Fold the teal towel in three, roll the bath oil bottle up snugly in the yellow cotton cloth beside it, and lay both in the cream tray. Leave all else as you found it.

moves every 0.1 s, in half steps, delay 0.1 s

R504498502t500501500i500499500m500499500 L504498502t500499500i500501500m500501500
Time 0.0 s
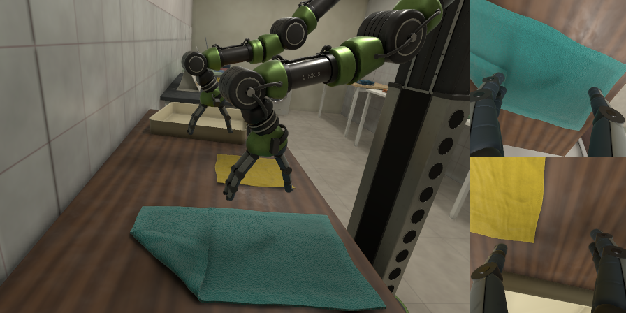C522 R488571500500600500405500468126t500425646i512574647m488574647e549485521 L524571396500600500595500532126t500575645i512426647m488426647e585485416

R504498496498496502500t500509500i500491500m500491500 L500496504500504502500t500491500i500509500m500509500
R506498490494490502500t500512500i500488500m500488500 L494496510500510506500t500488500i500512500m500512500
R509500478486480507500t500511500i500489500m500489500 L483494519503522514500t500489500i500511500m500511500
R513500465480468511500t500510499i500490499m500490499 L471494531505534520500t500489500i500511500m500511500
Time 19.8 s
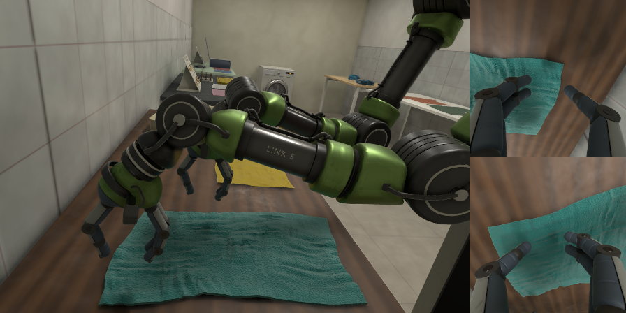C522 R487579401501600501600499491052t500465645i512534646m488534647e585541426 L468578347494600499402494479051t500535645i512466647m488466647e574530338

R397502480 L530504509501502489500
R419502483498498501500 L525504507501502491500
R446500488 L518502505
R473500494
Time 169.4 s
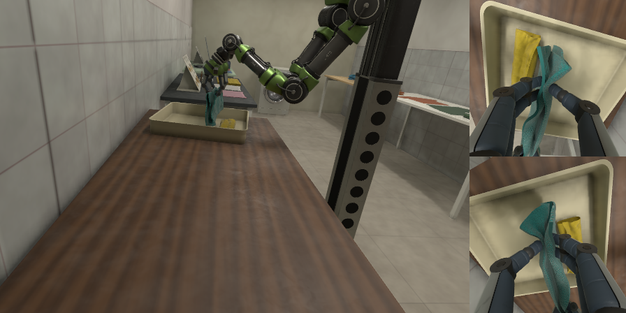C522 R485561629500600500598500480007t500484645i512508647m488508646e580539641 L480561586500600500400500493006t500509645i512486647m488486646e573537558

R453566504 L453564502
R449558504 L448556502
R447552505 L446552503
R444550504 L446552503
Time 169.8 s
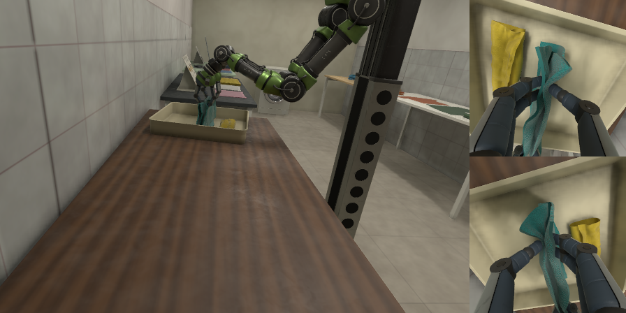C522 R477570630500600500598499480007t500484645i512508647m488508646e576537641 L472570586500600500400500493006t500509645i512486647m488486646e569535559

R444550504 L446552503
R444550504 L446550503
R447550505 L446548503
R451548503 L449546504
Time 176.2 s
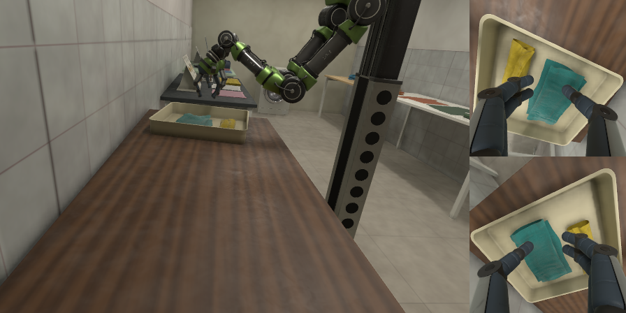C522 R482553640500600500593500463045t500469645i512530647m488530647e575537644 L478553573500600500403500476044t500531646i512470647m488470646e569536555

done
